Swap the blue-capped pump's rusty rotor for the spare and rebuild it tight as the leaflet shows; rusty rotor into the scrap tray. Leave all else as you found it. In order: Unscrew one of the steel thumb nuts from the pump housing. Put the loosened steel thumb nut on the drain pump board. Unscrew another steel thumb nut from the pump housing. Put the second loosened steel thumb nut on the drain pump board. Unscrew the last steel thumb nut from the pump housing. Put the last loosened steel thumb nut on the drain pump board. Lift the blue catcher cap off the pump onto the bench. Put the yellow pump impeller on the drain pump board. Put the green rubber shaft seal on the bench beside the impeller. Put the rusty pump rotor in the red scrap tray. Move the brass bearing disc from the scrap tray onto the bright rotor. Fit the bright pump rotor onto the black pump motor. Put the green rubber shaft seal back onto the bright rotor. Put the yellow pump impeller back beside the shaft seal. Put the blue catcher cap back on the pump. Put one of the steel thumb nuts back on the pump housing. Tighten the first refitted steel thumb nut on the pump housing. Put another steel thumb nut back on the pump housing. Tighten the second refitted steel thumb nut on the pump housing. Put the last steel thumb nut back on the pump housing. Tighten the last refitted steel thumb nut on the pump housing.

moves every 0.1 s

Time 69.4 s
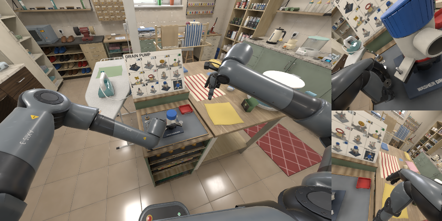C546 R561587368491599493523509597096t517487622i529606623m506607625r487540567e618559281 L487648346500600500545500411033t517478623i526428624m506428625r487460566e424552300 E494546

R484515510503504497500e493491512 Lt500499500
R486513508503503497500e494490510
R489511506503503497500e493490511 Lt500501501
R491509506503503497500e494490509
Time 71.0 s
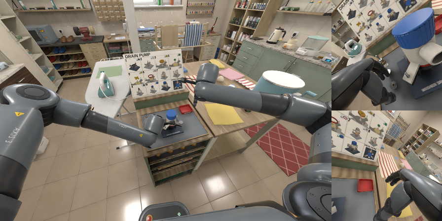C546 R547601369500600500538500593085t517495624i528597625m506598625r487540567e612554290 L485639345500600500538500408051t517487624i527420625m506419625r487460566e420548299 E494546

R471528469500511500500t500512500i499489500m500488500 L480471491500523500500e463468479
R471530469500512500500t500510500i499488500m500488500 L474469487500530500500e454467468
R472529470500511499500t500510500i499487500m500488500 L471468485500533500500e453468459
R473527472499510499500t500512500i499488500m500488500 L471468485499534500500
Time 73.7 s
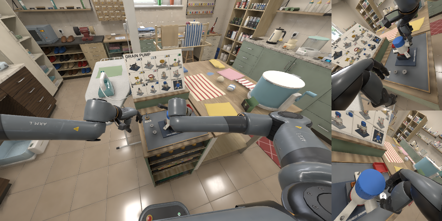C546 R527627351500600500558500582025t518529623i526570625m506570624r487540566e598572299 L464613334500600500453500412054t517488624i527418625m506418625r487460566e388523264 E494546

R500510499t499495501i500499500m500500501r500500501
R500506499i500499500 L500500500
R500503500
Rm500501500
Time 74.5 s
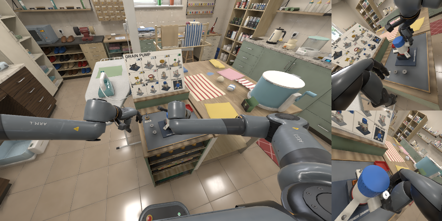C546 R527630351500600500558500582022t517527624i525566625m506566625r487540567e598574299 L464614334500600500453500412054t517488624i527418625m506418625r487460566e388523264 E494546

Rt500504500i499494500m500494500
Rt500504500
Rt501504499i500497499m500498499
Rt502514495i499493497m500494496r500500498
Rt503523491i499488495m500489494r500500497
Rt502524491i499487496m500488495
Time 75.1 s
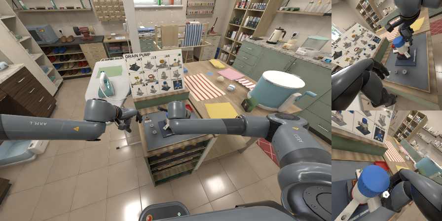C546 R527630351500600500558500582016t517531623i525563624m506563624r487540565e598574299 L464614334500600500453500412054t517488624i527418625m506418625r487460566e388523264 E494546

Rt502524491i499487495m500488495r500500497
Rr500500497
Ri499487495
Ri499487496r500500497
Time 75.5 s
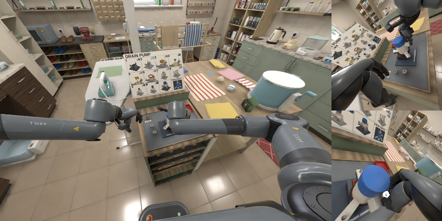C546 R527630351500600500558500582015t517531623i525562624m506563624r487540561e598574299 L464614334500600500453500412054t517488624i527418625m506418625r487460566e388523264 E494546

hold
hold
Rr500501498
hold
R500498499
Rr500501498
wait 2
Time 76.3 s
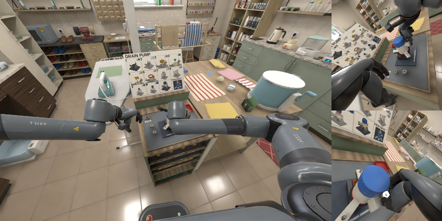C546 R527630351500600500558500582015t517531623i525562625m506563624r487542557e598574299 L464614334500600500453500412054t517488624i527418625m506418625r487460566e388523264 E494546

R501499499500480500500
R502499500500459500500
R502498499500451500500e536473477
R502498499501454501500
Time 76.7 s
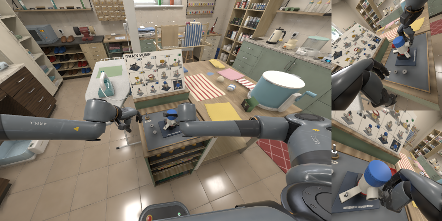C546 R527630351501600500513500599015t517531623i525562625m506563624r487542556e608567293 L464614334500600500453501412054t517488624i527418625m506418625r487460566e388523264 E494546

R501498500501472501500
hold
R501498500500498500500
hold
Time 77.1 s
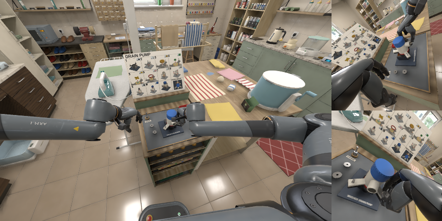C546 R527630351500600500488500599015t517531623i525562625m506563624r487542556e612563289 L464613334500600500453500412054t517488624i527418625m506418625r487460566e388523264 E494546

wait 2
Rt501512497i499493498m500494498
Rt499500500i500499500m500499500
Rt500499500i500501500m500501500
R501499500t500499500i500502500m500502500
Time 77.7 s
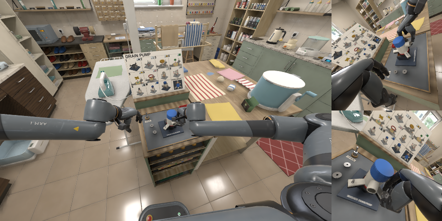C546 R528629351500600500488500599019t517529623i525564625m506564625r487542556e612563289 L464613334500600500453500412054t517488624i527418625m506418625r487460566e388523264 E494546

Rt500499499i500502499m500502499
Rt500498500i500503500m500503500
Rt500495500i501506500m500504500r500499504
Rt500495500m500504500r500498506
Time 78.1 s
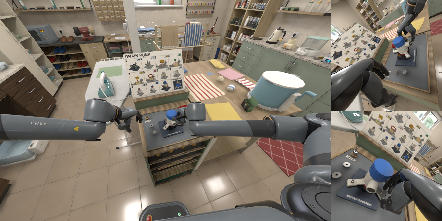C546 R528629351500600500488500599026t517525623i525568625m506568624r487541558e612563289 L464613334500600500453500412054t517488624i527418625m506418625r487460566e388523264 E494546

Rt500497500i500503500r500499508
hold
R507500496499513500500r500500504
R520501491499536500500e495509503
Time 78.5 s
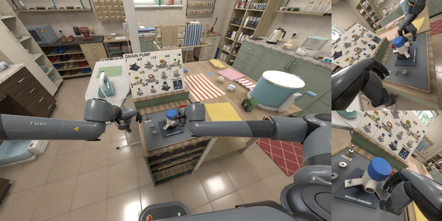C546 R530629350500600499503501600030t517523623i526571625m506570624r487540565e612564289 L464614334500600500453500412054t517488624i527418625m506418625r487460566e388523264 E494546

R519500489500540500500r500500502e492510506
R505499492501521500500r500500501
R492499497500506499500
R485500501
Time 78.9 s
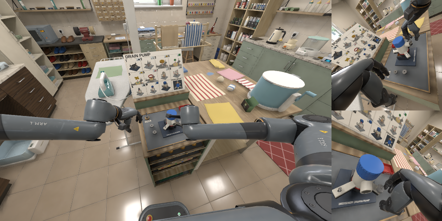C546 R531629348500600500531500595031t517523623i526571625m506570624r487540567e609567292 L464614334500600500453501412054t517488624i527418625m506418625r487460566e388523264 E494546

R482500504
R478499505
R483499510i500495499
R495499519
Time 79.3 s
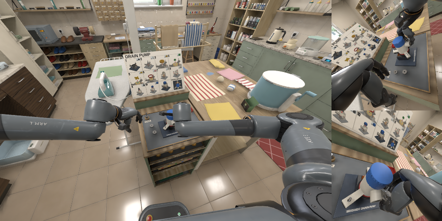C546 R525629352500600500531500595030t517523623i526570625m506571624r487540567e602570296 L464614334500600500453500412054t517488624i527418625m506418625r487460566e388523264 E494546

R505499517i500499500m500498500
R510500504
R513500495i500501500
R516500495t499502500
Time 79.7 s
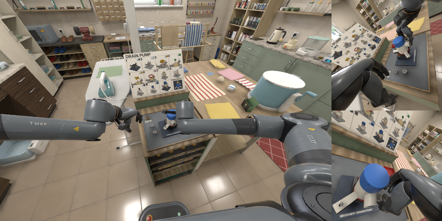C546 R529629353500600500531500595032t518521624i526570625m506570625r487540567e604570295 L464614334500600500453501412054t517488624i527418625m506418625r487460566e389523264 E494546

R517500502t498503500e512491492
R517501509t498504500 L501500500
R512501501t499506500
R501500479t501506500
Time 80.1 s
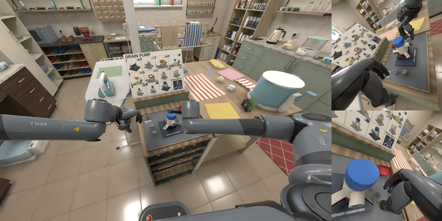C546 R534630353500600500531500595029t516524624i526570624m506570625r487540567e608567292 L464614334500600500453500412054t517488624i527418625m506418625r487460566e388523264 E494546

R490500473t501502500
R485499487t501499500
R481500501
R477500506
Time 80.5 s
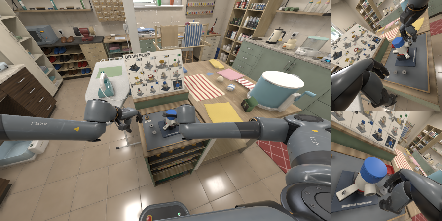C546 R527630349500600500532500595031t517524624i526575625m506570625r487540567e605570294 L464614334500600500453500412054t517488624i527418625m506418625r487460566e388523264 E494546

R482500511i500495500e486503512
R495500520i500495500e493496508
R504499517i500499500
R510499503
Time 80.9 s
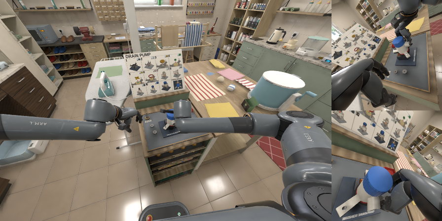C546 R526629355500600500531500595031t518523624i526569625m506570625r487540567e602569297 L464614334500600500453501412054t517488624i527418625m506418625r487460566e389523264 E494546

R513499496
R516500496
R518500502t498502499 L500500500
R518500508t497504499
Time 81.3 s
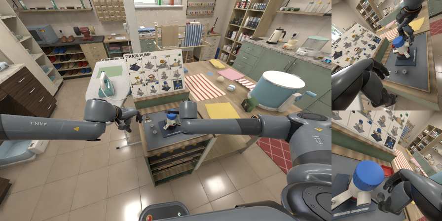C546 R532629354500600500531500595034t517519624i526570625m506570625r487540567e607568294 L464613334500600501453501412054t517488624i527418625m506418625r487460566e388523264 E494546

R511500500t498506499
R501500480
R491501474t501501500
R485500488
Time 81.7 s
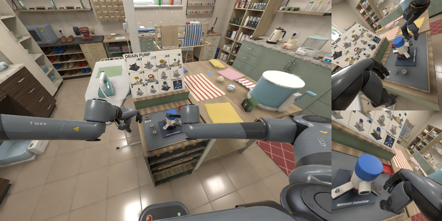C546 R532629348500600500531500595029t516525623i526571625m506570625r487540567e609568291 L464613334500600500453500412054t517488624i527418625m506418625r487460566e388523264 E494546

R480500501t501499500
R477500506e483506514
R482500511i500495499e486501512
R494499520i500495499
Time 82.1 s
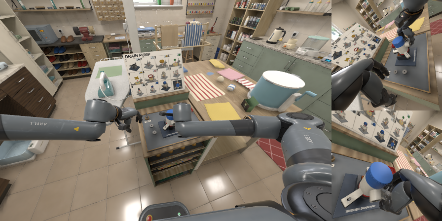C546 R525630351500600500531500595030t517524623i526570624m506571625r487540567e603570296 L464614334500600500453500412054t517488624i527418625m506418625r487460566e388523264 E494546

R503499517i500499500
R510500503
R513500495
R516500496
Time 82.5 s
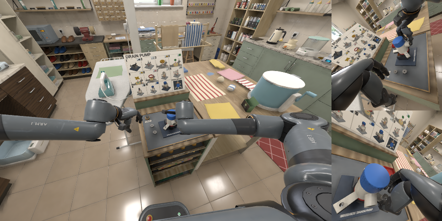C546 R528630353500600500531500595032t518521624i526570625m506570625r487540567e604569296 L464614334500600500453501412054t517488624i527418625m506418625r487460566e388523264 E494546

R518500502t498502500
R518500509
R514500502t498505500 L501500501
R507500484t500507499 L500500501
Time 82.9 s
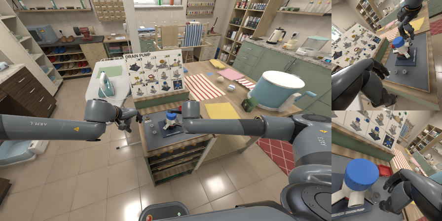C546 R535630353500600500531500595030t516523624i526570625m506570625r487540567e608567292 L464614334500600500453500412054t517488624i527418625m506418625r487460566e388523264 E494546

R501500476t500502500e508497493
R500499486t501500500 Le503496501
R499499496500500500500
hold
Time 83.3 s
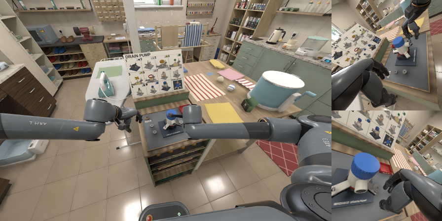C546 R534629348500600500531500595029t517524624i526570625m506570625r487540567e610566290 L464613334500600501453501412054t517488624i527418625m506418625r487460566e389522265 E494546

R500501501t500499500
hold
hold
R496499497
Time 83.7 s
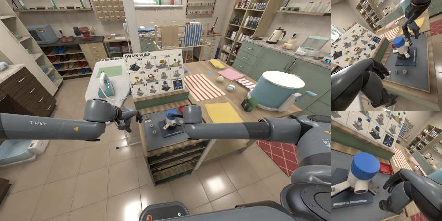C546 R534629348500600500531500595030t517523624i526570625m506570625r487540567e610566290 L464614334500600500453500412054t517488624i527418625m506418625r487460566e389522264 E494546

R491499496
R486499500
R483500504
R479500505
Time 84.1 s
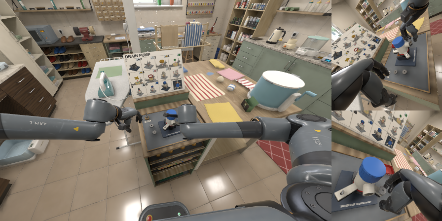C546 R528629349500600500532500595032t517523624i526573625m506570625r487540567e606569293 L464614334500600500453500412054t517488624i527418625m506418625r487460566e388522264 E494546

R479500506
R489499514i500495499
R500499521i500498500
R508500511
